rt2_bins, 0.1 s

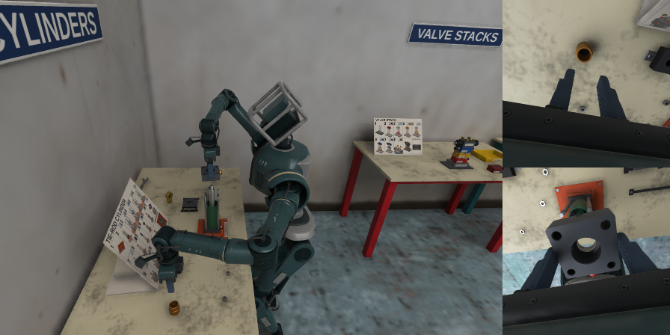R 345 -15 339, -1 -1 -100, 9 -100 0, 80. L 468 420 141, -1 -1 -100, -1 -100 1, 33. Base. Camera 310 1091 967, -12 -87 -48, -99 11 5

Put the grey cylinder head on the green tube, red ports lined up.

0 127 130 122 128 128 126 93 128 128 128 128 128 128 179 128 128 128
